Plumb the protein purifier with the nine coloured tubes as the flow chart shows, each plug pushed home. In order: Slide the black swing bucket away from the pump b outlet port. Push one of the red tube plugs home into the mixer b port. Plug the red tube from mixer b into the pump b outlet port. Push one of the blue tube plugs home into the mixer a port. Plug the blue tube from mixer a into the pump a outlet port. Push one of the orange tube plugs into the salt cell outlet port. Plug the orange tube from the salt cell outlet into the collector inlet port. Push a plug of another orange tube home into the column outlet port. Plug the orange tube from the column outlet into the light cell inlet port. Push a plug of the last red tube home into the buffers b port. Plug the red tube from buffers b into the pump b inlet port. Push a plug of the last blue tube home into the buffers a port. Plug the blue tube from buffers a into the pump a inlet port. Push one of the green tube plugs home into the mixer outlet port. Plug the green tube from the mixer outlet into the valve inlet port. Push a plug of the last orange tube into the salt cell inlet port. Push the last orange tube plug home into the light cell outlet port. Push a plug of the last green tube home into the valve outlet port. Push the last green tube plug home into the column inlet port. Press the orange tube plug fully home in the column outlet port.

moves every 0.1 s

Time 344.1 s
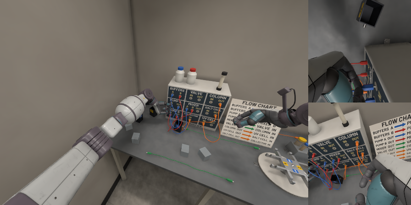C535 R595600347426566514551540576007t524539633i526577635m509554593e645622229 L533645430598516513515402510000t525452634i528436636m509444578e437603320

L498501496
Lt503476484i505522483
Lt502480487i504519486m500500499
Lt501484490i503516489m500499497
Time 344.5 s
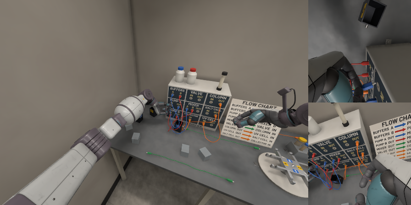C535 R595600347426566514551540576007t524539633i526577635m509554593e646622229 L533645429598516514515402510000t525452634i528436636m509444578e436604319

Lt501487493i503512492m500499498
hold
Lm500501501
Lm500501502
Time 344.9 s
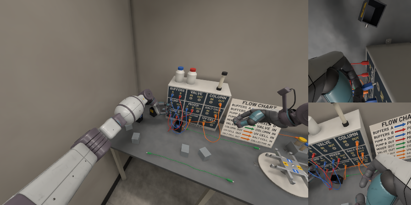C535 R595600347426566514551540576007t524539633i526577635m509554593e645622229 L533645429598516513515402510000t525452634i528435636m509443576e436604319

hold
hold
L506500497
L510499495
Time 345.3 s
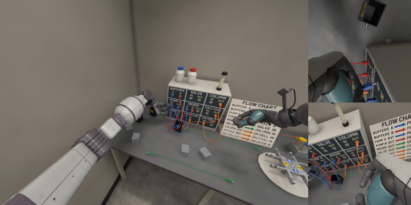C535 R595600347427566514551540576007t524539633i526577635m509554593e646622229 L533645429598516514515402510000t525452634i528435636m509444578e436604319

L509499497
L504500501
L501501504
L500500504
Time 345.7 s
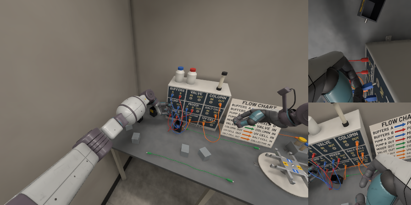C535 R595600347427566514551540576007t524539633i526577635m509554593e645622229 L536645428598516513515402510000t525452634i528435636m509444578e438604320

L500499504
L501500504
L501500503
hold
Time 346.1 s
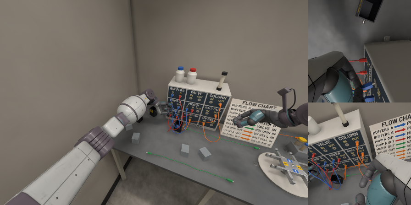C535 R595600347427566514551540576007t524539633i526577635m509554593e646622229 L536645430598516513515402510000t525452634i528435636m509444578e439603321

L497501502t501485491i503515490
L494501503t502482489i504517488
L492502504t502480487i504519486
L493502505t503478486i505521485
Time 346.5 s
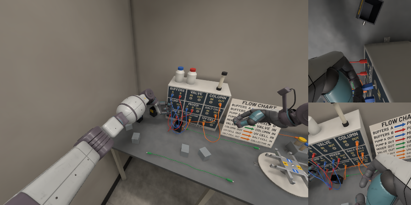C535 R595599347426566514551540576007t524539633i526577635m509554593e645622229 L535645430598516513515402510000t525452634i528435636m509444578e438603321

Lt503476484i505523483
Lt504475483i506524482
hold
hold
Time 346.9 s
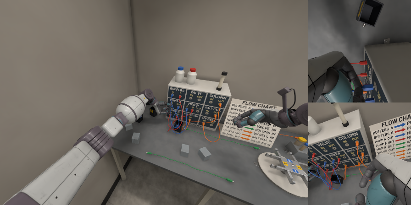C535 R595599347427566514551540576007t524539633i526577635m509554593e645622229 L534645431598516513515402510000t525452634i528435636m509444578e438603321

hold
hold
hold
hold
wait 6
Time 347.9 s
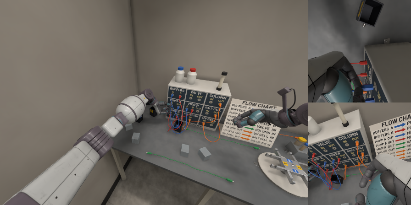C535 R595599347427566514551540576007t524539633i526577635m509554593e646622229 L534645431598516513515402510000t525452634i528435636m509444578e438603321

hold
hold
hold
hold
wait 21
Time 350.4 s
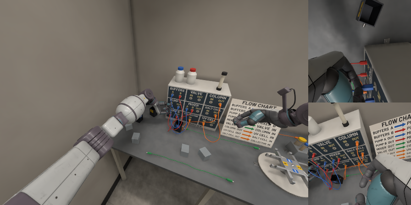C535 R595599347427566514551540576007t524539633i526577635m509554593e646622229 L534645431598516513515402510000t525452634i528435636m509444578e438603321

hold
hold
hold
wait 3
L500501506
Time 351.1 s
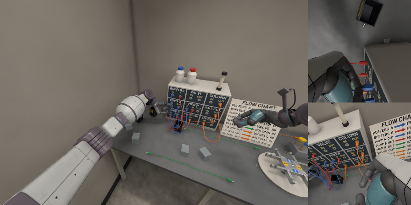C535 R595599347427566514551540576007t524539633i526577635m509554593e646622229 L534645431598516513515402510000t525452634i528435636m509444578e438603321

L501500509
L503500511
L504501512
L504500514
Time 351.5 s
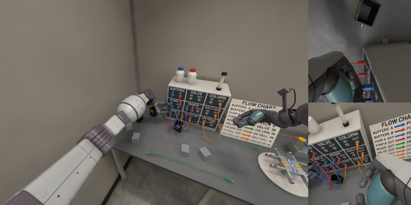C535 R595599347427566515551540576007t524539633i526577635m509554593e646622230 L535645433598516513515402510000t525451634i528435636m509444578e441601323

L504500515
hold
L502501513501499500500t504475484
hold
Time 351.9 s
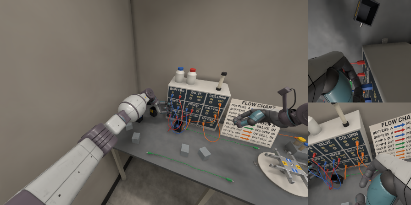C535 R595599347427566515551540576007t524539633i526577635m509554593e646622231 L535645434598516514515402510000t525451634i528435636m509444578e443600324

hold
R499504505 L500501507
R496505505499500499500 L500500501t504476484i506524482
R493505504500499499500 L500500500t502483488i504516487m500501504
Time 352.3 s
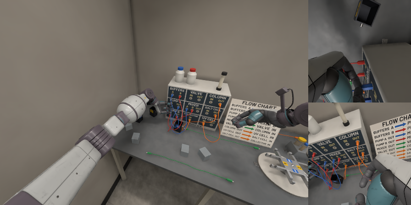C535 R594600347427567514551540576007t524539633i526577635m509554593e645622230 L535645432598516514515402509000t525451634i528435636m509444578e440601322

R492504502 Lt500498496i501500495m500502509
R492504500501499499500 Lt499509500i499489499m500499510
R492505501 Lt499511501i498488500m500500511
R488507502500499498500 Lt499512501i498488501
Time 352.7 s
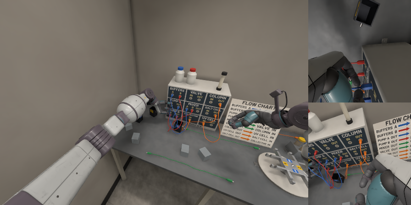C535 R590602348428568514551538577007t524539633i526577635m509554593e645623230 L535645432598516514515402509004t524459634i527424635m509445591e440601322

R484509502501499498500 L499501500t500505500i499494501
R482511501501499498500 L494499502i500499500
R481512501501499498500 L488498502t500499500
R481512502501498498500 L480496496t500499500i500502500e484506495
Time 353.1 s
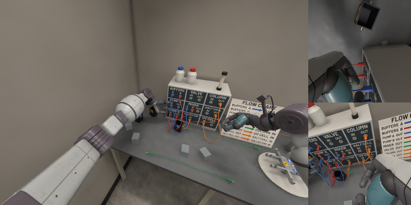C535 R583607348430570513550536579007t524539633i526577635m509554593e644624230 L532644433598516514515402509008t524462633i526422635m509445593e439601321

R480513502502498498500 L475496489500500499500e473515489
R479514502502498498500 L475498487500497495500
R478514501501499497500 L480500487500495489500
R478513502501499497500 L486499489501493485500
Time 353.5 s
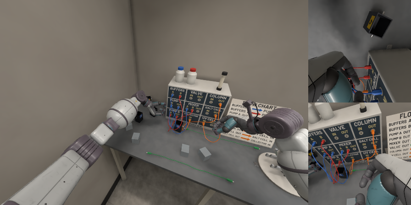C535 R575612349432572513549533580007t524539633i526577635m509554593e642626232 L523643428598509518508401510007t524461633i526423635m509446593e427610315

R478514502502498498500 L488500489501492483500
R478515502502498498500 L487501485501492482500
R478515502501498498500 L484499480501492482500
R477515502501498497500 L482497472501491482500
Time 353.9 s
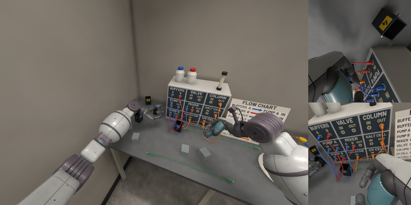C535 R564619350434574512548529583007t524539633i526577635m509554593e639629234 L516642421593483531480402507007t524461633i526423635m509446593e418624301

R476515501502498497500 L480496465500492481500
R475515501502498497500 L480497457500493481500
R476515502502498497500 L479498452500493482500
R476516502501498497500 L478501449500493483500
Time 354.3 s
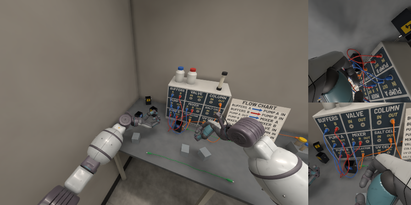C535 R554626351437577512547525585007t524539633i526577635m509554593e635633237 L508640403582461542455411504007t524461633i526423635m509446593e409641278

R476517502501498498500 L476504448500494484500e491534433
R475516502502498498500 L476506449500495485500e495529433
R475516502502498497500 L476507449500496486500e496524435
R474516502502498497500 L475507450500496487500e497519436
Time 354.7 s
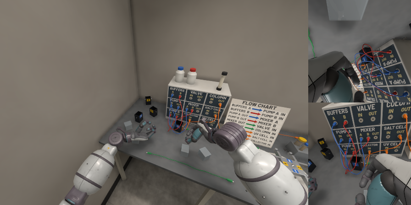C535 R545632351439578512545522587007t524539633i526577635m509554593e629637240 L498640384571448548440420501007t524461633i526423635m509446593e405652251

R474518502501498497500 L475509450499496488500e500516435
R474517502502498497500 L475508450499497489500e502513436
R474517502502498497500 L475509451499497490500
R474518501502498497500 L473511452499497490500
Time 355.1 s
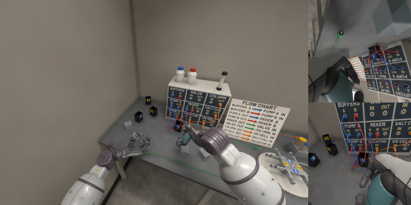C535 R533641352442581512543517589007t524539633i526577635m509554593e622642242 L486644361558439553428431499007t524461633i526423635m509446593e403657224

R474517502502498497500 L472510452500497490500
R473518502502498497500 L471511453500497490500
R473518502502498497500 L470511454499497491500
R473518502502498497500 L469512457499497492500
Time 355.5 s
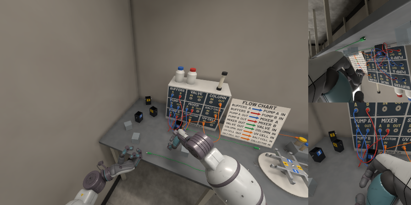C535 R522648353446583513541513590007t524539633i526577635m509554593e614647245 L473648341548433557420440497007t524461633i526423635m509446593e405657199

R473518502502498497500 L470512460500497492500
R473519502501498497500 L475510466500498493500
R473518502501498497500 L480508473500498494500
R473519502502497497500e483507506 L484506481
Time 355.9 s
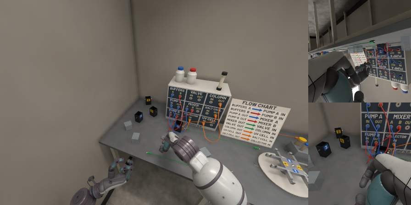C535 R510656354449585513539509592007t524539633i526577635m509554593e605652247 L462651328540430559415447495007t524461633i526423635m509446593e407654182

R472521502502497497500e483507505 L489505486500499497500
R471528502502497496500e481508502 L494502492
R472533502503497496500e481508499 L498501497
R482534501e488506494
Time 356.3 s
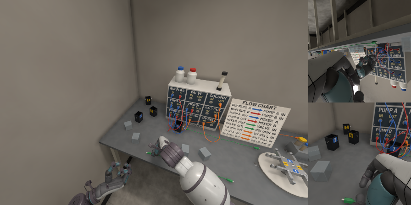C535 R499669355453587513535504594007t524539633i526577635m509554593e597655248 L460652325538429560414449494007t524461633i526423635m509446593e408653178

R492530500501499499500e495504491
R499524500e499502492
R501518499e500501493
R500510499e500500496
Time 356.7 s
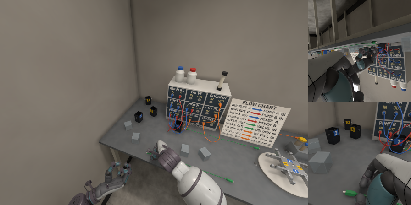C535 R498677355454588513534504594007t524539633i526577635m509554593e595656245 L460652325538429560414449494007t524461633i526423635m509446593e408653178

R500503500
hold
hold
R496505504500501500500
R493511506
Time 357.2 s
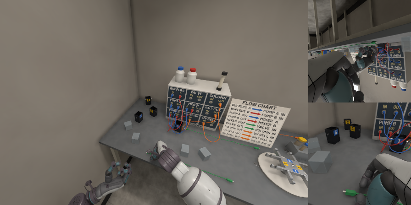C535 R497679356454587514535504594007t524539633i526577635m509554593e595656245 L460652325538429559414449494007t524461633i526423635m509446593e408653178

R494514505
R498513502
R500510500
R501507499
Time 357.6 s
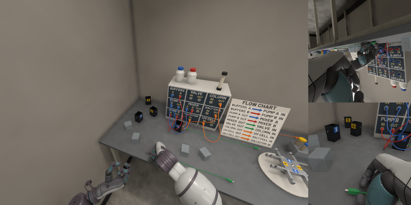C535 R496684358453587514535503594006t524539633i526577635m509554593e593657245 L460652325538429559414449494007t524461633i526423635m509446593e408653178

hold
R500507499t500502501i500498501
Rt499504501i500496501
hold
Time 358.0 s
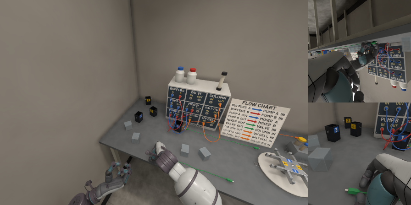C535 R496684358453587515535503594004t525541633i527575635m509554593e593657245 L460652325538429560414449494007t524461633i526423635m509446593e408653178

Ri500496501
Rt499503500i500496501
Ri500496501
Rt499503500i500496500
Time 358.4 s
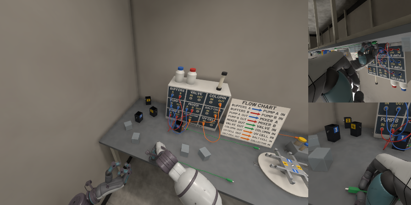C535 R496684358453587515535503594000t525544633i527571635m509554593e593657244 L460652325538429560414449494007t524461633i526423635m509446593e408653178

Rt499503501i500496501
Ri500496501
Rt500507497i501493497m500500498
Rt501517491i503484490m500499496
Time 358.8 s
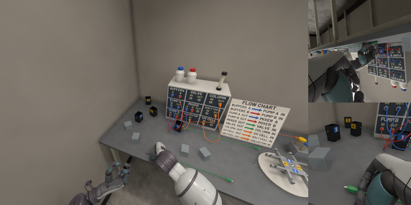C535 R496684357453587515535503594000t525546633i528568635m509554593e593657245 L460652325538429559414449494007t524461633i526423635m509446593e408653178

Rt503523486i505479485
R501503501t502521488i503481487m500500496 L500500501
R501498501t502520489m500500496
R501491501t502520489i503481488m500500496
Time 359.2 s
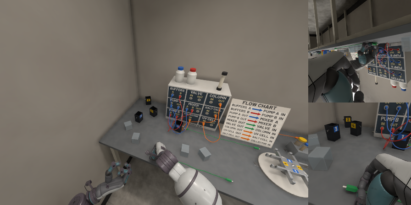C535 R496684357454587514535504594000t526549631i529566633m509554588e593657244 L460652325538429559414449494007t524461633i526423635m509446593e408653178

R500484501t502519489i503481488m500500496e502498506
R500478500t501516492i502484491m500500496e502497509
R500475499t501512494i502487493m500500496e501498509
R500479500t500509496i501490495m500500496e500498507
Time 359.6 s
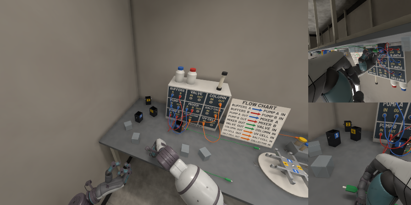C535 R496674357454587514535504594000t525549632i528566635m509553582e593656247 L460652325538429559414449494007t524461633i526423635m509446593e408653178

R499490500m500500496e500499504
Rt501510495m500501497
R500501499t501512494i502488493m500502499
Rt501511495i502489494m500502499
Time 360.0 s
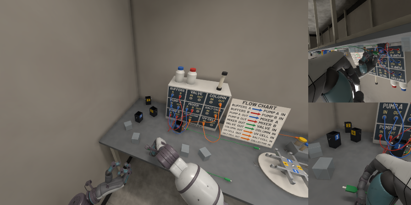C535 R496672357454587514535504594000t527549633i532566635m509555579e593656248 L460652325538429559414449494007t524461633i526423635m509446593e408653178

hold
hold
Rt502511494
R500500500
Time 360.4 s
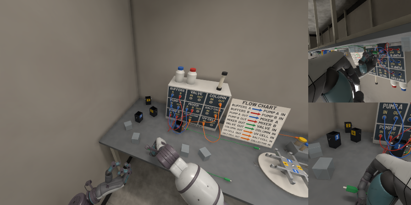C535 R496672357454587514535504594000t524549633i528566636m509556578e593656248 L460652325538429559414449494007t524461633i526423635m509446593e408653178

R498487501
R496469503501501501500
R490456507501502503500t502512494i502488493e487499520
R484453511502502504500t502511494e481500524
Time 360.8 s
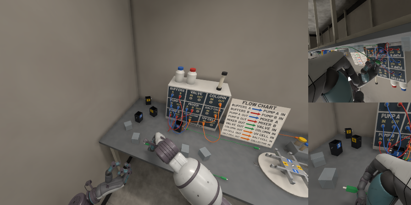C535 R493659359451586516537503593000t525549633i529566636m509556578e590656253 L460652325538429559414449494007t524461633i526423635m509446593e408653178

R479452515503503506500t502512494e475500525
R477453515503504508500e471501523
R477453515503504510500e469501520
R477454515504504511500e468501518
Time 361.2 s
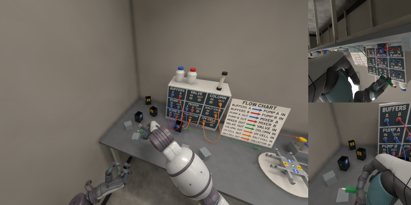C535 R483638366442578523541504591000t525549633i531566636m509556578e578656262 L460652325538429559414449494007t524461633i526423635m509446593e408653178

R477453515504505512500t501514492i500487491e474497521
R478454515504506513500i500487492e485491528
R479454516504506514500t502515492i501485491e490489530
R481455516504505514500t502512494i502488493e493487530
